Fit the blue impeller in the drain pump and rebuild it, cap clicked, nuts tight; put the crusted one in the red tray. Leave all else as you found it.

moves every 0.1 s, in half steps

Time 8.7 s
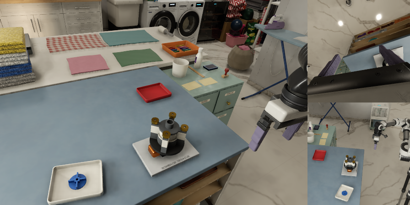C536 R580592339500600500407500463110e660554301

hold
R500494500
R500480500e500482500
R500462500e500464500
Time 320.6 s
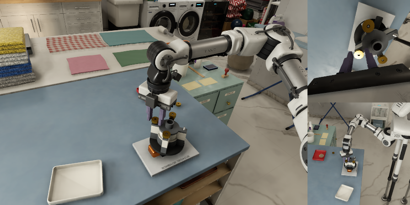C536 R507612376500600500590500457033e594549402

R500500500500380500500
R502500499500380500500e496538509
R500500500498380501500
R500502500498380501500
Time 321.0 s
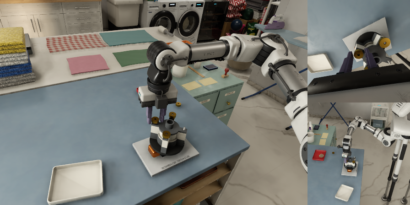C536 R507612376500600500592500539033e594556404

R500500500500380500500
R499500498500380500500
R500500500500380500500
R500500500500380500500
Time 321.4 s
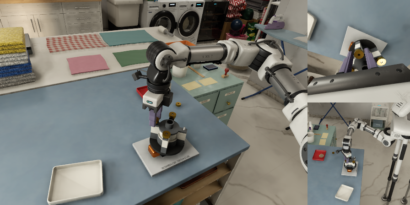C536 R507612376501600500532500595033e593561405

R500500500500380500500e497530505
R500500500498380501500
R500502500498380501500
R498500501500380500500
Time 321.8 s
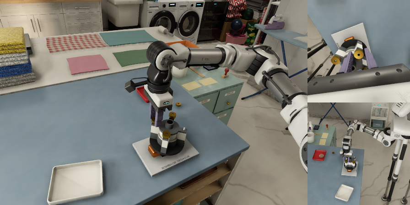C536 R507612376500600500450500587033e592566406

R500500500500378500500
R500500500498378501500e504488499
R500500500498380501500
R500500500500380500500
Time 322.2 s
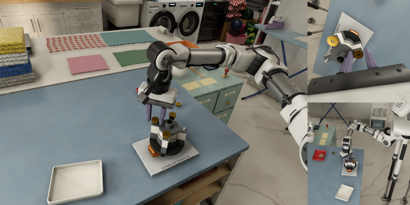C536 R507612376500600500402500520033e592566406

R500502500500380500500
R500502500500380500500
R500500500498380501500e502492499
R500498500498380501500e504484499
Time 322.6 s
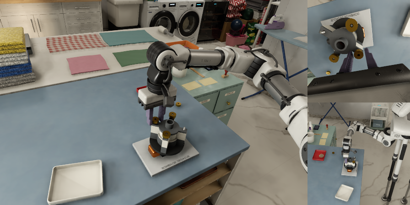C536 R507612376500600500420500440033e592568406

R500498500500380500500
R500500500500380500500
R500502500500388500467
R500500500500426500500
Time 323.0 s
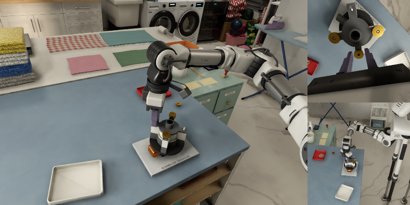C536 R507612376500600500490500400033e592569406

hold
hold
hold
hold
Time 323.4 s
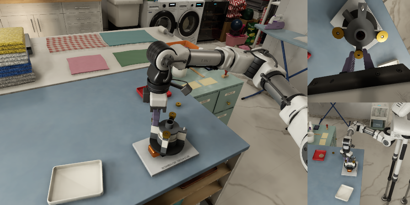C536 R507612376500600500503500400023e592569406

R500500500500508500500
R500500500500546500500
R500500500500590500500
R500500500500614500500
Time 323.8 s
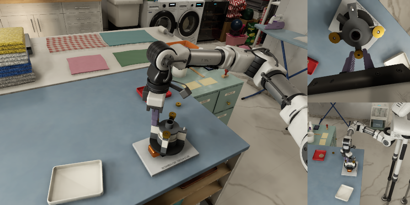C536 R507612376500600500473500404023e592568406

R500500500500620500500
R500500500500620500500
R500500500502620499500
R500500500502620499500
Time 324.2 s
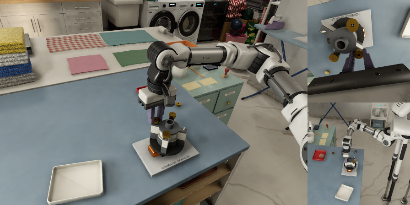C536 R507612376500600500410500456023e593563405

R500500500500622500500
R500500500500622500500
R500500500502620499500
R500500500501620498500
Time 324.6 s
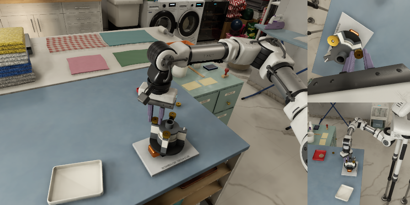C536 R507612376500600500404499529023e594558404

R500500500499620498500
R500500500500620500500
R501500502500620500500
R501500502500620500500
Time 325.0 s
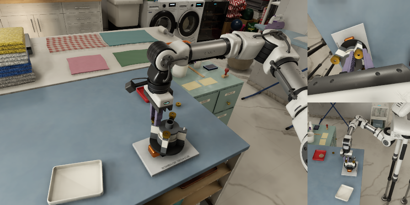C536 R507612376500600500467500595023e594552403

R501500502499620498500
R500500500499620498500e500476492
R500500500502620499500e498502501
R500500500502622499500
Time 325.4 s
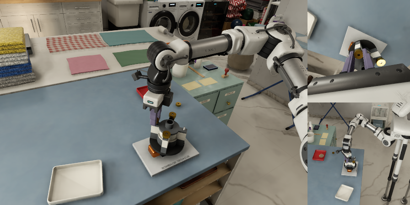C536 R507612376500600500540500592023e594548402

R501500502499622498500e499494498
R501500502499620498500e500502500
R501500502501620498500
R500500500502620499500e501504502
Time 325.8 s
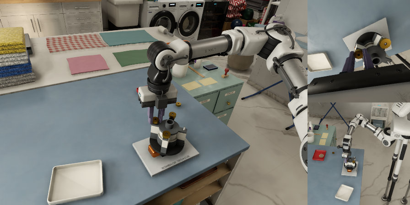C536 R507612376500600499598500521023e594547401

R500500500502620499500e499506502
R500500500499620498500
R501500502499614498510
R501500502499574498500
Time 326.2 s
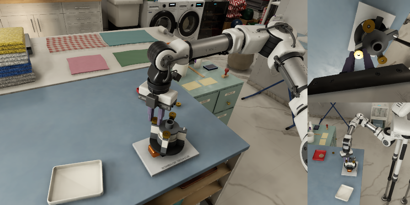C536 R507612376500600500581500442023e594545401

R501500502500530500500
hold
hold
hold
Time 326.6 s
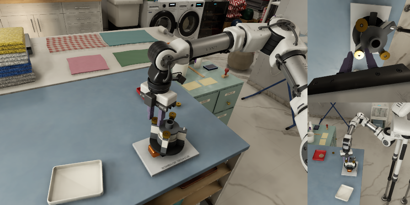C536 R507612376499600500573500431033e595544400

R499500498499452498500
R500500500499406498500
R500500500500380500500
R500500500501380502500e499542513
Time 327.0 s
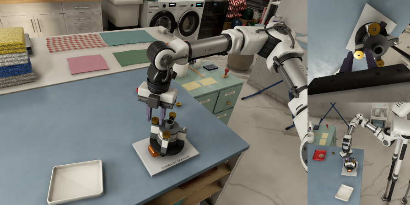C536 R507612376500600500597500477033e594548402

R499502498500378500500
R500502500500378500500
R500500500500378500500
R500500500498380501500
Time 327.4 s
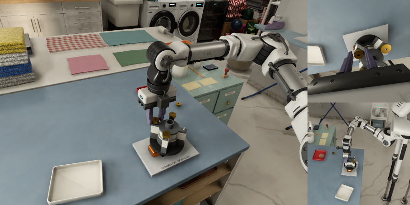C536 R507612376500600500581500558033e594555404

R499500498498380501500
R500500500500380500500
R500500500501378502500e495532505
R500500500500378500500
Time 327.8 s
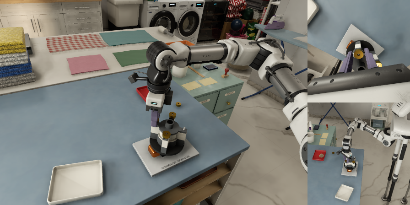C536 R507612376500600500520500598033e593561405

R500502500500378500500
R500500500500380500500
R500500500498380501500
R500500500498380501500
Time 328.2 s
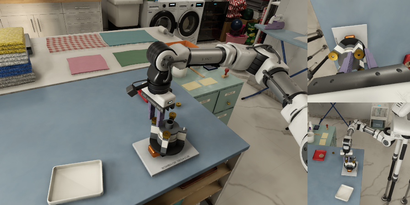C536 R507612376500600500432500573033e592565406

R500500500500378500500
R500500500500378500500
R500500500500378500500e502492499
R500500500500380500500
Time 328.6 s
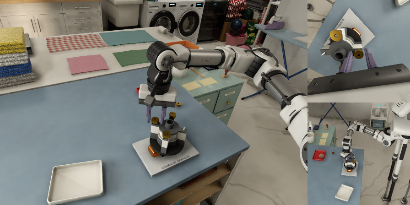C536 R507612376500600500400500496033e592567406

R500500500500380500500
R499500498498378501500
R498500501498378501500
R500500500500378500500e504484499
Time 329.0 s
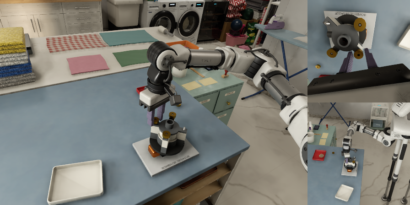C536 R507612376499600500437499422033e592569406

R500500500500380500500
R500500500500388500467
R500502500500426500500
hold
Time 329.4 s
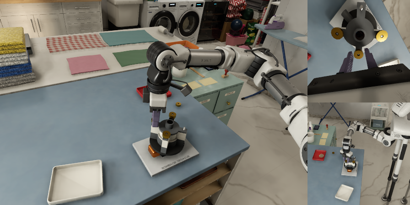C536 R507612376500600500505500400033e592568406

R500500500500494500500
hold
hold
R500498500500508500500
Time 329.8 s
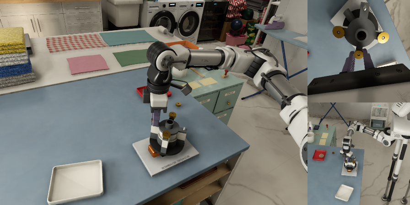C536 R507612376500600500508500400023e592568406

R500500500500548500500
R500500500500592500500
R500500500500616500500
R500498500500620500500
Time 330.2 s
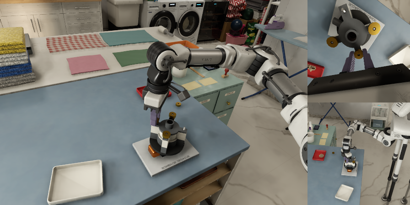C536 R507612376500600500457500410023e592566406

R500498500500622500500
R500498500500622500500
R500498500500622500500
R500498500500620500500
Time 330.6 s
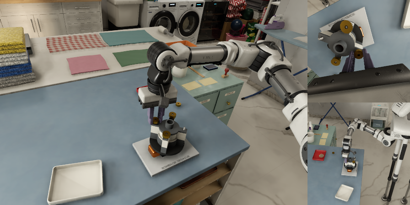C536 R507612376499600500404499474023e593561405

R500498500499620498500
R500498500501622498500
R500498500501622498500
R500498500502622499500
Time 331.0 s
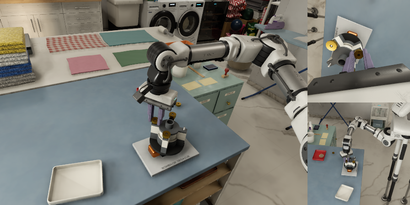C536 R507612376500600500417500555023e594555404

R500498500500620500500
R500498500500620500500
R500498500500622500500
R500498500500622500500e498480492
